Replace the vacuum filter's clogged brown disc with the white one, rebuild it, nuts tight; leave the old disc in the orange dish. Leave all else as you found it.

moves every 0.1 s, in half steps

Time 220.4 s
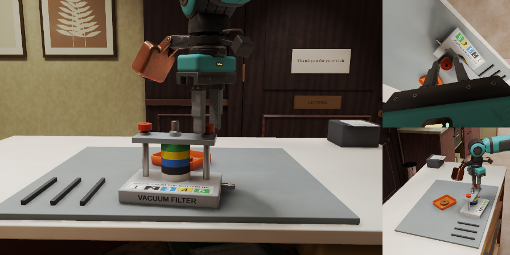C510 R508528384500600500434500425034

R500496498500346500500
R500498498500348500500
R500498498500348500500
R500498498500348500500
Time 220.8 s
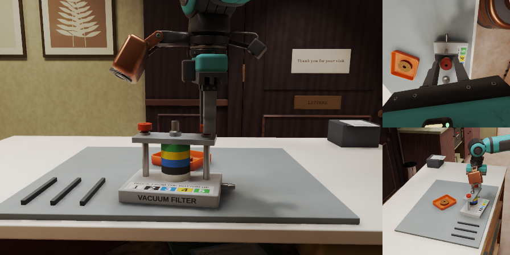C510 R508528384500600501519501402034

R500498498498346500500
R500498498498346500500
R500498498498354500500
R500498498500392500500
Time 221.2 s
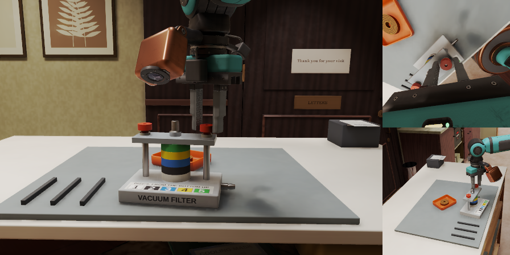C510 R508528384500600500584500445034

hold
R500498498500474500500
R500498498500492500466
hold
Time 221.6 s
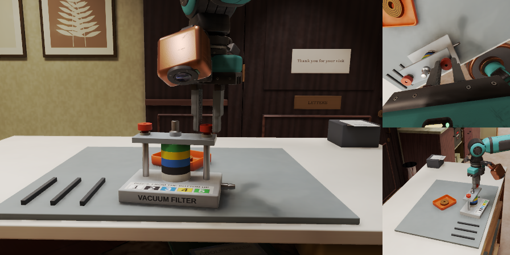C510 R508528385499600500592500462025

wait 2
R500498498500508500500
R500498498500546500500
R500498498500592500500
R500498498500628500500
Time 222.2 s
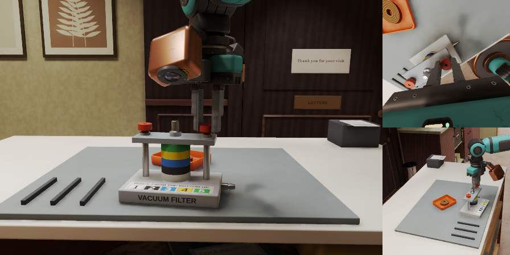C510 R508528384499600500585500447024

R500498498500646500500
R500498498500652500500
R500498498500654500500
R500498498500656500500
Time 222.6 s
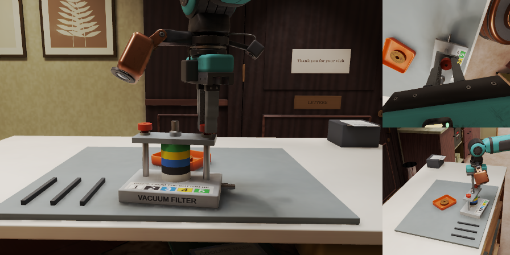C510 R508528384500600500522500402024

R500498498500656500500
R500498498500656500500
R500498498500654500500
R500498498500654500500
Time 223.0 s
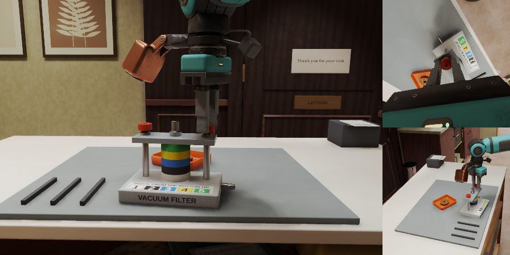C510 R508528384500600500443500418024

R500498498500654500500
R500498498500656500500
R500498498500656500500
R500498498500656500500
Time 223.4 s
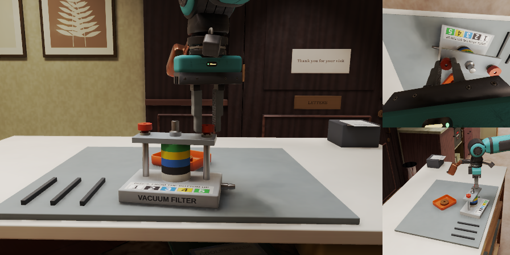C510 R508528384501600500401501486024

R500498498500652500500
R500498498502638500500
R500498498502620500500
R500498498502596500500
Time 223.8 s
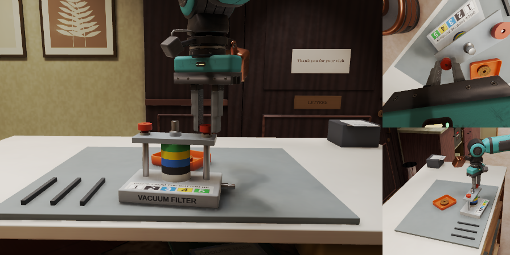C510 R508529384501600500419501558024

R500498498502578500500
R500498498502562500500
R500498498500548500500
R500498498500532500500
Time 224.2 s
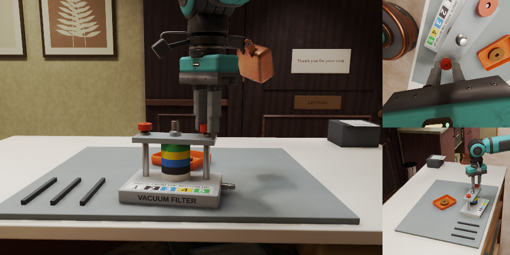C510 R508529384500600500445500584024

hold
hold
hold
hold
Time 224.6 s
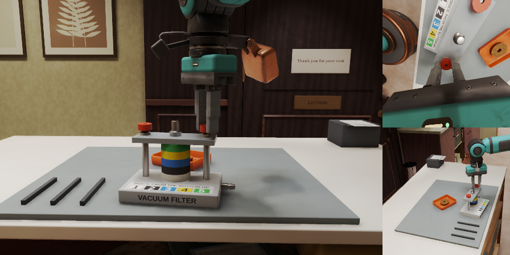C510 R508529384500600500451500587024

R500498498500502500514
hold
hold
hold
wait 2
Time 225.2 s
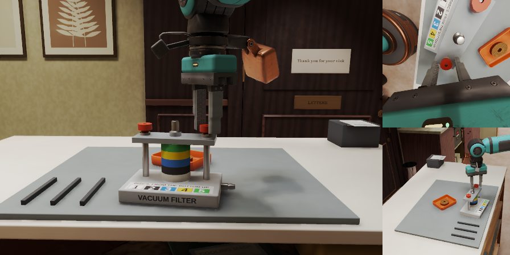C510 R508529384500600500452501588038

R500482498
R501464496
R500436492
R500416482500500500540
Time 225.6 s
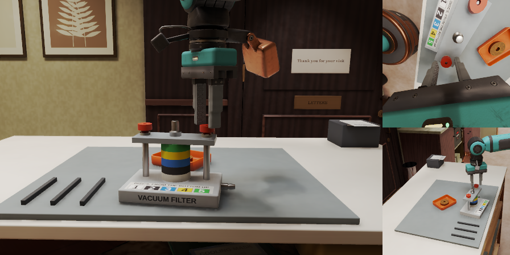C510 R508525384500600500452501588038

R497406467502500500540
R494408452500500500540
R493426445500500500522
R492446451
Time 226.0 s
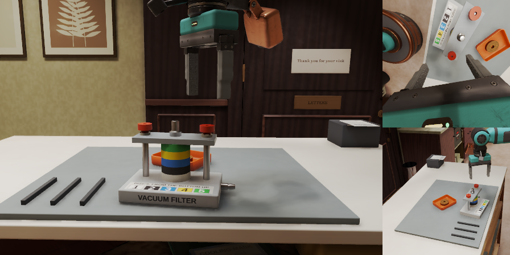C510 R507511379500600500452500588090

R495470466
hold
hold
hold
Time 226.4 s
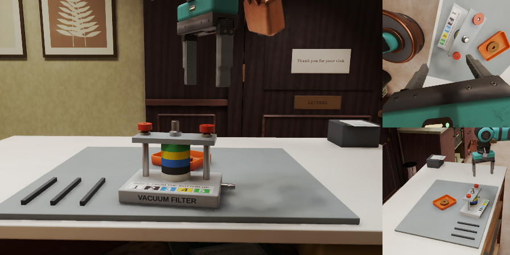C510 R506508375501600500452500588090

hold
hold
hold
hold
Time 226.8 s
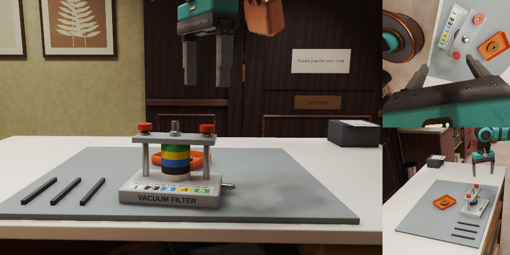C510 R506508375500600500452500588090

hold
hold
hold
hold
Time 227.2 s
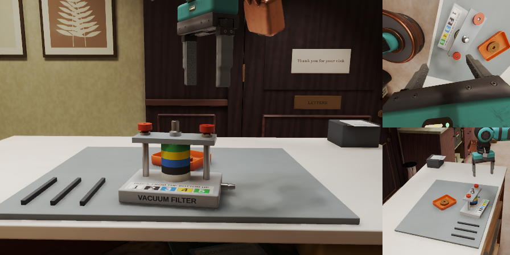C510 R506508375500600500452500588090

done
